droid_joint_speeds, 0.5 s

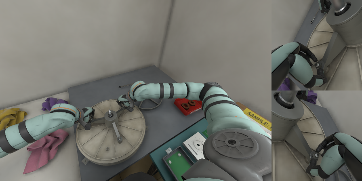R joints 50 65 -56 117 67 -67 59, 474 -191 66, -1 -2 -100, 90 45 -1, 11, tips 15 23 90, 15 56 92, 5 36 58. L joints 70 37 -71 105 65 -74 72, 476 -7 67, -1 0 -100, -81 59 1, 12, tips 14 -22 90, 14 -57 92, 5 -37 61. Torso joints 277. Base. Head -30 38. Camera 114 -44 561, 62 -39 -68, -49 -87 4

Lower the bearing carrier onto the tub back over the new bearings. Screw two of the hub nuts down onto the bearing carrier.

[0.22, -0.19, -0.01, -0.80, 1.98, -0.30, -3.13, 0.96, 0.000, 0.011, -0.001, 0.000, -0.010, -0.002, 0.000, 0.000, 0.004, 0.14, -0.56, -0.04, -0.33, 0.71, -1.93, 2.82, 0.95, 0.000, -0.010, 0.000, 0.002, 0.011, 0.000, 0.000, 0.000, 0.002, 0.000, 0.000, 0.000, 0.000, 0.00, 0.00]
